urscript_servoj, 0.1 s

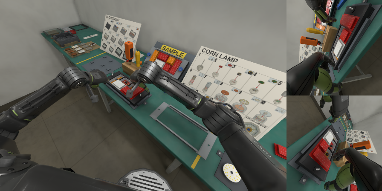R joints 66 0 -65 87 31 -79 8, 530 122 92, 35 -20 -91, 54 84 2, 77, tips 15 1 124, 24 92 125, 6 93 125, -10 40 66, -21 39 59. L joints 27 63 -24 120 39 -70 -4, 498 357 81, 31 46 -83, -84 55 -1, 36, tips 15 -12 124, 15 -81 126, 6 -44 74, -10 -40 66, -21 -39 60. Torso joints 347. Base. Head 12 48. Camera 99 20 510, 65 14 -75, 21 -98 0
servoj([1.1472, 0.0006, -1.1375, 1.5199, 0.5485, -1.3804, 0.1462]) # right
rq_move(51) # right
set_thumb([0.015, 0.001, 0.124]) # right
set_index([0.024, 0.092, 0.125]) # right
set_middle([0.006, 0.093, 0.125]) # right
set_ring([-0.010, 0.040, 0.066]) # right
set_little([-0.021, 0.039, 0.059]) # right
servoj([0.4712, 1.0998, -0.4150, 2.1010, 0.6824, -1.2165, -0.0730]) # left
rq_move(160) # left
set_thumb([0.015, -0.012, 0.124]) # left
set_index([0.015, -0.081, 0.126]) # left
set_middle([0.006, -0.044, 0.074]) # left
set_ring([-0.010, -0.040, 0.066]) # left
set_little([-0.021, -0.039, 0.060]) # left
set_torso([0.347])
set_base([0.000, 0.000, 0.0000])
set_head([0.2104, 0.8388])

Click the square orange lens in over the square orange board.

servoj([1.1271, 0.1602, -1.1169, 1.7308, 0.6021, -1.4414, 0.1655]) # right
rq_move(59) # right
set_thumb([0.015, 0.004, 0.125]) # right
set_index([0.024, 0.091, 0.125]) # right
set_middle([0.006, 0.091, 0.125]) # right
set_little([-0.021, 0.039, 0.058]) # right
servoj([0.4706, 1.1006, -0.4144, 2.1011, 0.6832, -1.2162, -0.0728]) # left
set_base([0.000, 0.000, -0.0002])
